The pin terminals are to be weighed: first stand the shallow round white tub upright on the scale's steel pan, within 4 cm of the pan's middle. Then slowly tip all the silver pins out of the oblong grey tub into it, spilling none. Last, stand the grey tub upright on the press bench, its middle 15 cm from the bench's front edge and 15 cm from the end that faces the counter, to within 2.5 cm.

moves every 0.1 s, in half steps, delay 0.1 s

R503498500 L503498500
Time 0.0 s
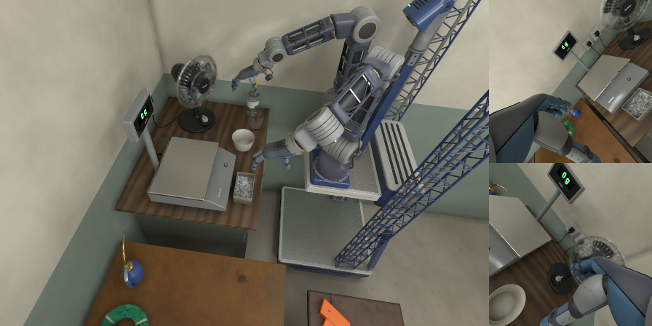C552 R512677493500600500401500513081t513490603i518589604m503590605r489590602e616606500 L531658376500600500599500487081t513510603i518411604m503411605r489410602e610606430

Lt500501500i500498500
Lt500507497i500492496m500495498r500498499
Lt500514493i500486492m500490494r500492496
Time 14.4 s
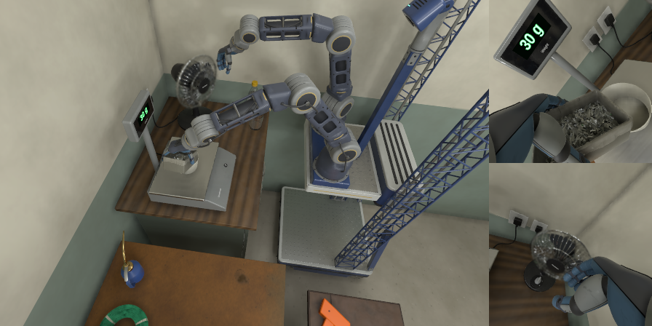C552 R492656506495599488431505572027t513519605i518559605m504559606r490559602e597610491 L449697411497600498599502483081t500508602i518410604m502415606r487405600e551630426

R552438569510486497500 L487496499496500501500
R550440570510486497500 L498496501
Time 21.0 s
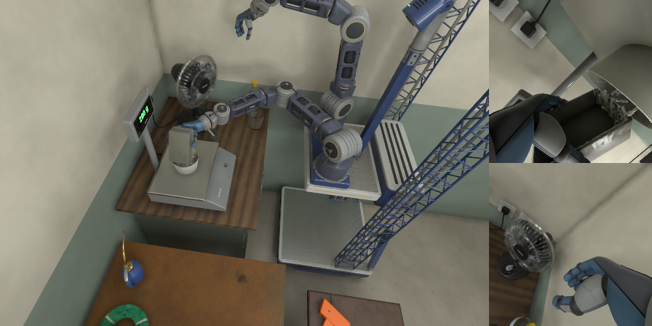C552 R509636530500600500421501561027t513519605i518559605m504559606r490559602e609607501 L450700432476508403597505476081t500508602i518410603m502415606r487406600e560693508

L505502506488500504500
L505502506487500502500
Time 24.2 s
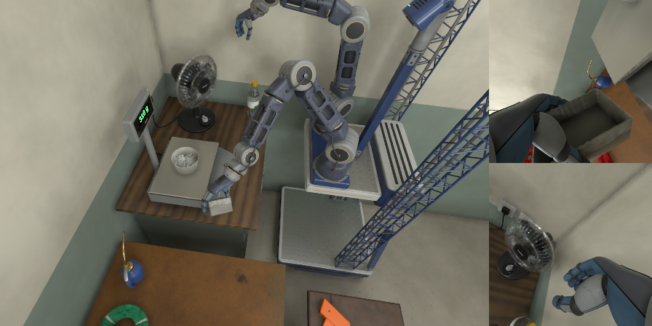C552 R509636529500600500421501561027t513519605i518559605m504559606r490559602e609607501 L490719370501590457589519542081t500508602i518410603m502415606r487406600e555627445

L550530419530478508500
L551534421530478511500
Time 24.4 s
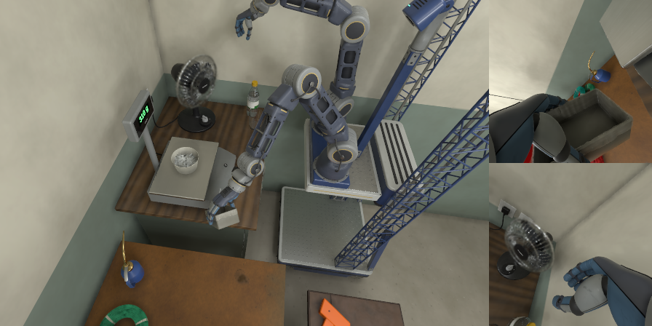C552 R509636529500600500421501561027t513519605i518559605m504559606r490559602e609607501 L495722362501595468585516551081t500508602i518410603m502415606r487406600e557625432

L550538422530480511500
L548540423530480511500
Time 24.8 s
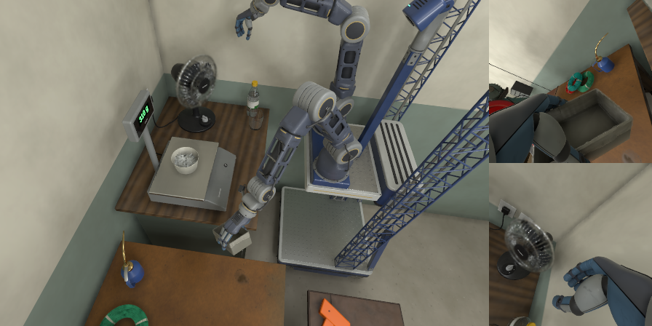C552 R509636529500600500421501561027t513519605i518559605m504559606r490559602e609607501 L505732346497599489575510566081t500508602i518410603m502415606r487406600e564626405

L546564430526482516500
L545574433526482518500
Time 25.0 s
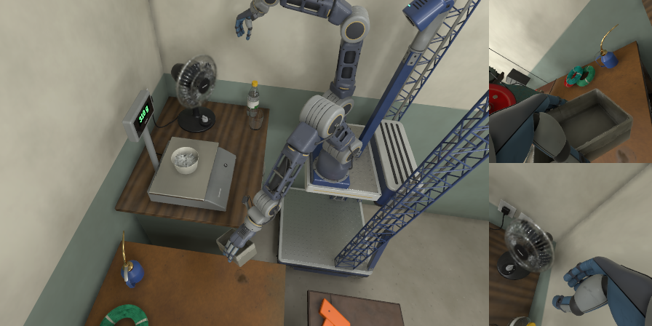C552 R509636529500600500421501561027t513519605i518559605m504559606r490559602e609607501 L510739339492600499570507572081t500508602i518410603m502415606r487406600e568630391

L543582437524484520500
L539586442524484520500
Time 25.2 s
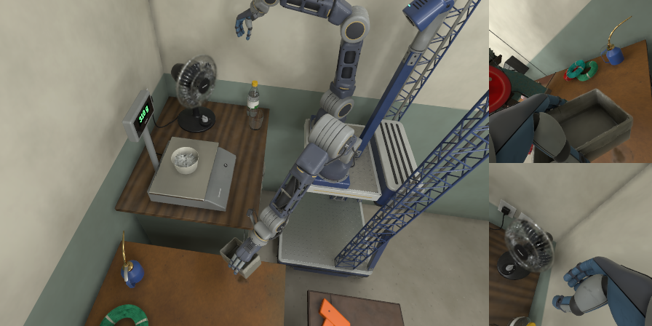C552 R509636529500600500421501561027t513519605i518559605m504559606r490559602e609607501 L514748332485599507565505576081t500508602i518410603m502415606r487406600e574637377

L537592449522484521500
L533594454518486522500
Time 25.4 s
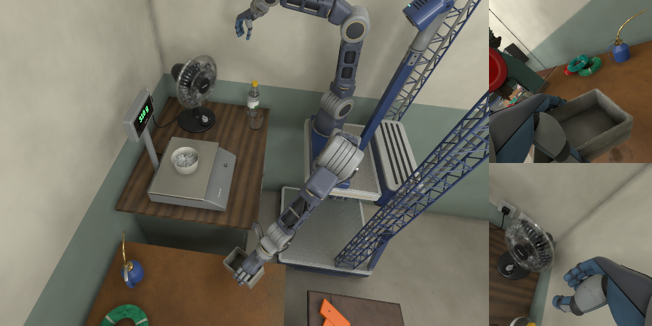C552 R509636529500600500421501561027t513519605i518559605m504559606r490559602e609607501 L517758327477596515560502580081t500508602i518410603m502415606r487406600e581647365

L533596457516488523500
L530596456516488523500
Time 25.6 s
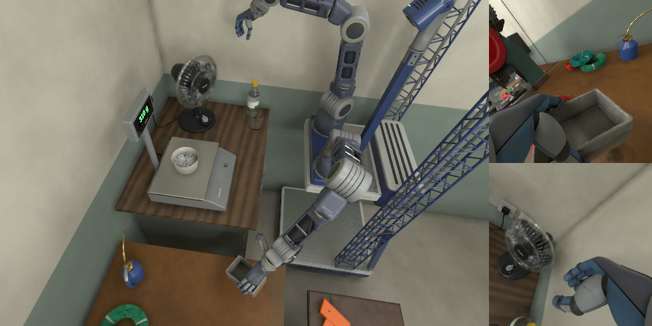C552 R509636529500600500421501561027t513519605i518559605m504559606r490559602e609607501 L520769322468593519556502583081t500508602i518410603m502415606r487406600e589659355

L528596460517488520500
L525592467515490517500
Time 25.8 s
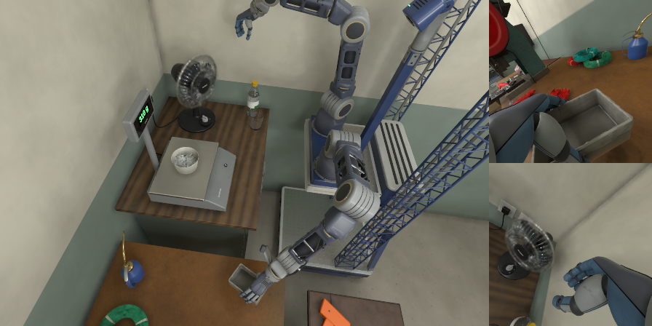C552 R509636529500600500421501561027t513519605i518559605m504559606r490559602e609607501 L522780318460589524552500586081t500508602i518410603m502415606r487406600e597673348

L519578479508492511500
L509562491504496505500
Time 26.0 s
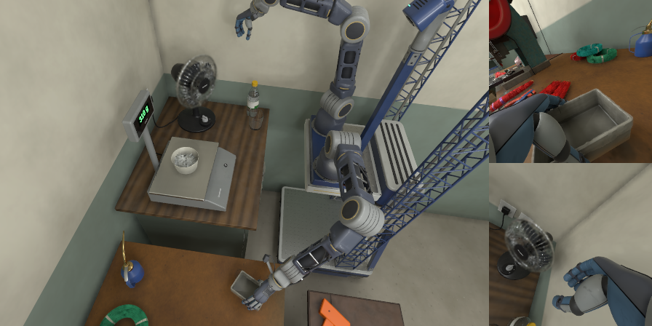C552 R509636529500600500421501561027t513519605i518559605m504559606r490559602e609607501 L524789315455586526549499587081t500508602i518410603m502415606r487406600e603684345

L502544499
L503528500
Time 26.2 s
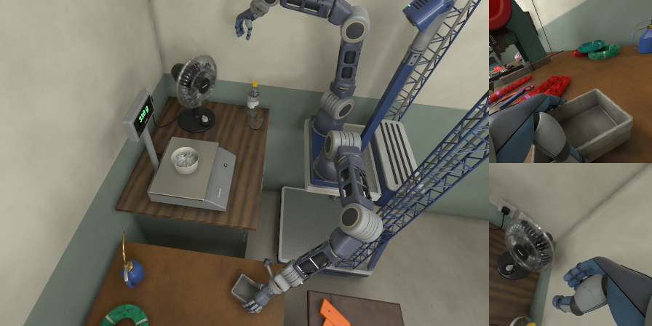C552 R508636529500600500421501561027t513519605i518559605m504559606r490559602e609607501 L524794315455585526549499587081t500508602i518410603m502415606r487406600e603690344

L501514502
hold
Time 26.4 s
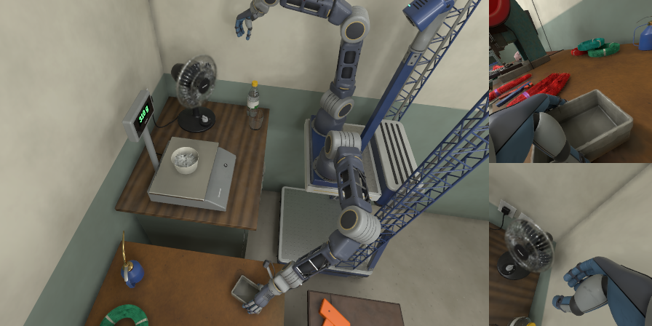C552 R509636529500600500421501561027t513519605i518559605m504559606r490559602e609607501 L524795315455585525549500587081t500508602i518410603m502415606r488405600e603691344

L502504503501500502500
hold
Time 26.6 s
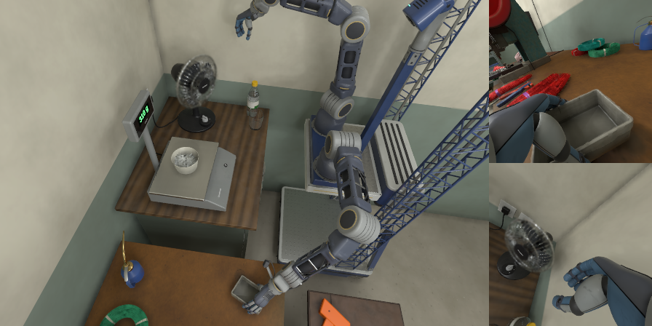C552 R509636529500600500421501561027t513519605i518559605m504559606r490559602e609607501 L524796315454585525548501587081t500508602i518410603m502415606r488405600e603691344

Lt505485503i500510503m500511500r499504502
Lt502493502i500505502m500508501r499502501
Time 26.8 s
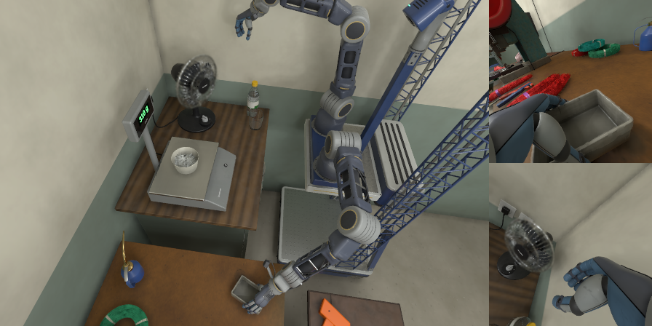C552 R509636529500600500421501561027t513519605i518559605m504559606r490559602e609607501 L524796315454585525548501587081t501508602i518410603m502415606r488405600e603691344

Lt499500500i500500499m500499500r500499500
Lt496502499i500498499m500498500r500497498
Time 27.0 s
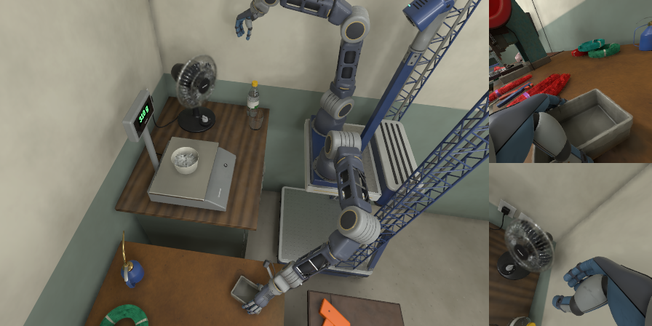C552 R509636529500600500421501561027t513519605i518559605m504559606r490559602e609607501 L524796314454585525549501587081t503509602i518408603m502413606r488404599e603691344

Lt496504498i500497498m500496498r500496497
Lt500509496i500487491m500485492r500492494
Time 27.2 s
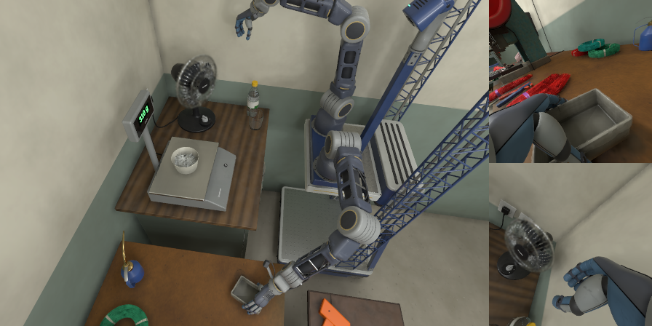C552 R509636529500600500421501561027t513519605i518559605m504559606r490559602e609607501 L524796315454585525549501587081t501512601i518406602m502411606r489401598e603692344

Lt507519489i499482486m501473482r501487490
Lt510522483i499487490m501481487r501488490
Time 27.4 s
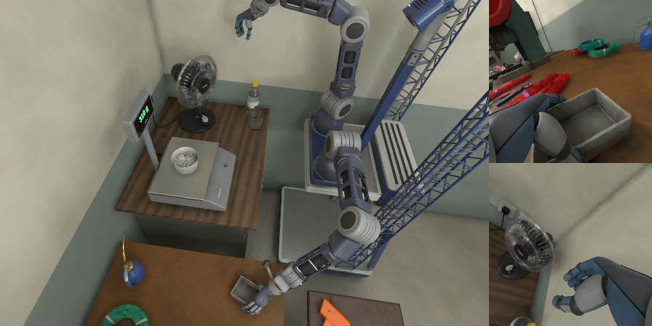C552 R509636529500600500421500561027t513519605i518559605m504559606r490559602e609607501 L524796315454585525549500587081t503519598i518397595m502399599r489395593e603692344

Lt510514489i500492494m501491492
Lt505506495i500498499m501499498r500498498
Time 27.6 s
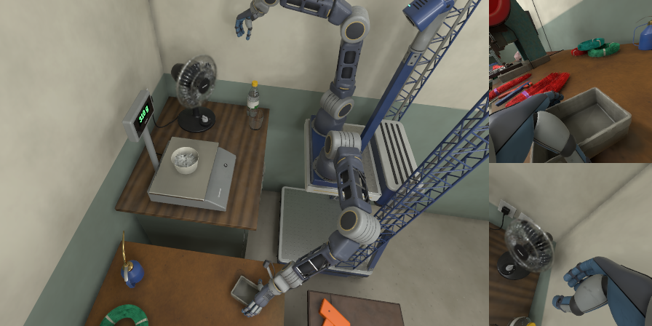C552 R509636529500600500421501561027t513519605i518559605m504559606r490559602e609607501 L524796315454585526549500587081t510530590i518391590m503389592r489388587e604692344

L503488500
L504474499t503500500
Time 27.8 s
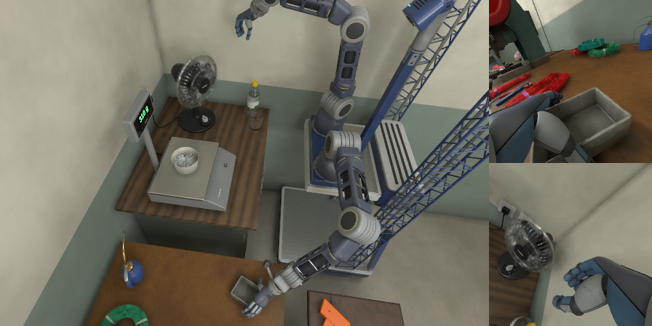C552 R509636529500600500421500561027t513519605i518559605m504559606r490559602e609607501 L524796315454585526549500587081t512532590i518390590m503390591r489388587e604691344

L506454498t499500500
L509438496t499500500
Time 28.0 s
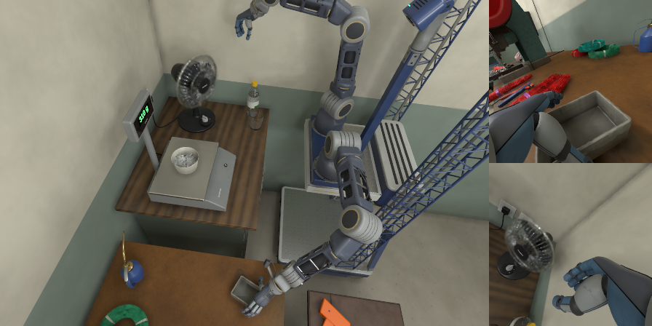C552 R509636529500600500421500561027t513519605i518559605m504559606r490559602e609607501 L525791315454585526548500587081t513532589i518390590m504389591r489389587e605687344

L513430493t499500500
L514428492t499500500
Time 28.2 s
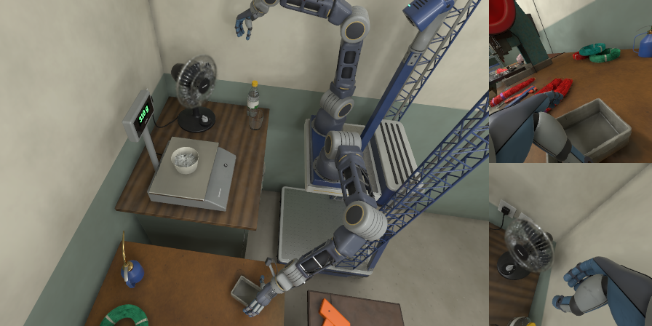C552 R509636529500600500421500561027t513519605i518559605m504559606r490559602e609607501 L526786314454585526548500588081t512531590i518390590m504389591r489389587e605684345

L519432492
L519436492
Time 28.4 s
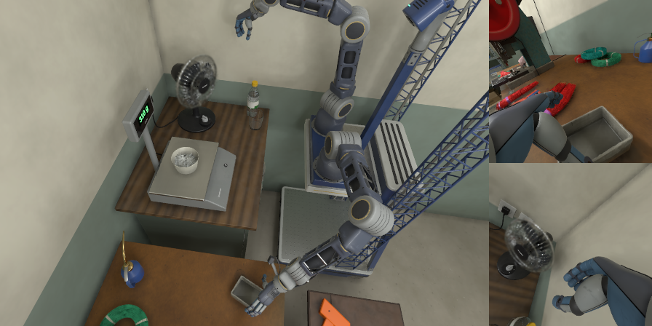C552 R509636529500600500421501561027t513519605i518559605m504559606r490559602e609607501 L528776313454585525548500587081t511531590i518390590m504389591r489389587e609675346

L517448493
L511462495
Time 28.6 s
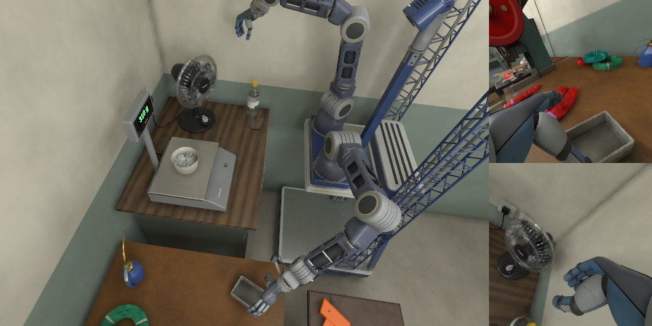C552 R509636529500600500421501561027t513519605i518559605m504559606r490559602e609607501 L529771312454585525549500587081t511531590i518390590m504389591r489389587e612671347

L508480497
L503490500
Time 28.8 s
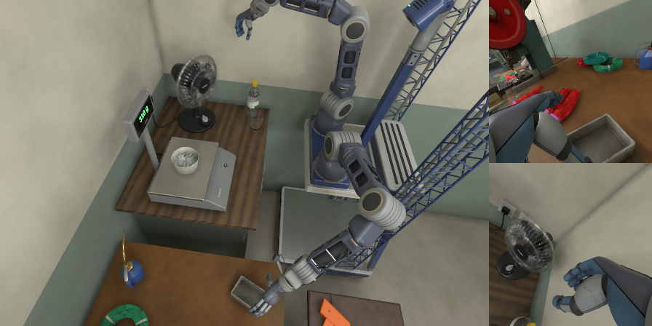C552 R509636529500600500421501561027t513519605i518559605m504559606r490559602e609607501 L530768311454585526549500587081t511531590i518390590m504389591r489389587e614670348

hold
hold
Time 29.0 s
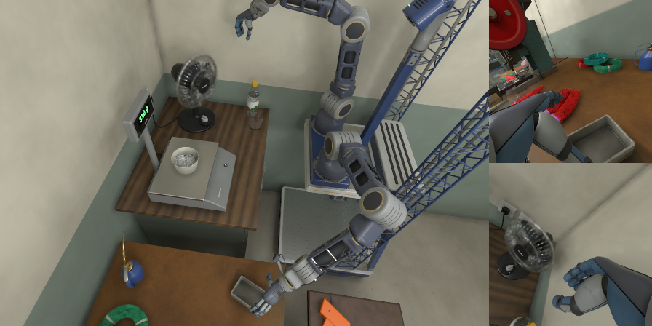C552 R509636529500600500421501561027t513519605i518559605m504559606r490559602e609607501 L530768312454585526549500587081t511531590i518390590m504389591r489389587e614669348

hold
hold
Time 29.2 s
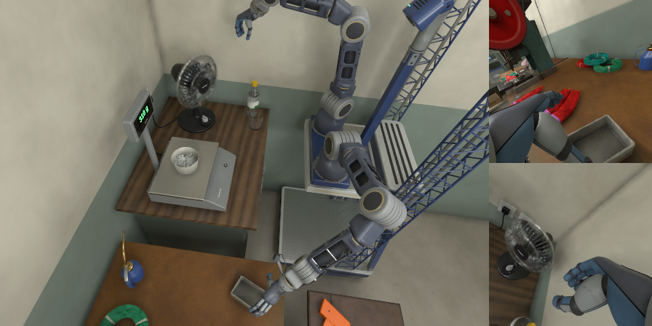C552 R509636529500600500421500561027t513519605i518559605m504559606r490559602e609607501 L530768312454585526549500587081t511531590i518390590m504389591r489389587e614669348

hold
hold
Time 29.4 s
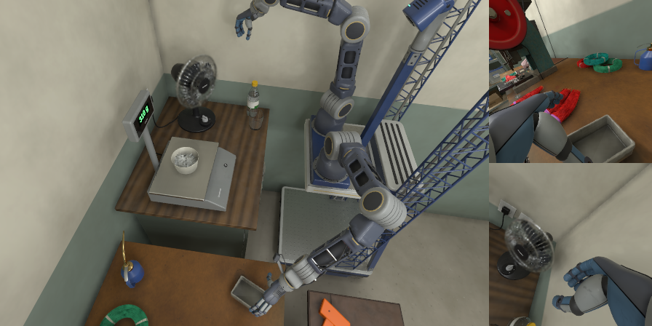C552 R509636529500600500421500561027t513519605i518559605m504559606r490559602e609607501 L530768312454585526549500587081t511531590i518390590m504389591r489389587e614669348

hold
hold
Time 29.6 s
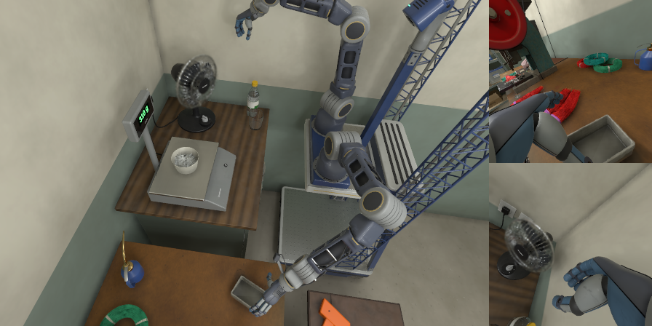C552 R509636529500600500421500561027t513519605i518559605m504559606r490559602e609607501 L530768312454585526549500587081t511531590i518390590m504389591r489389587e614669348

done
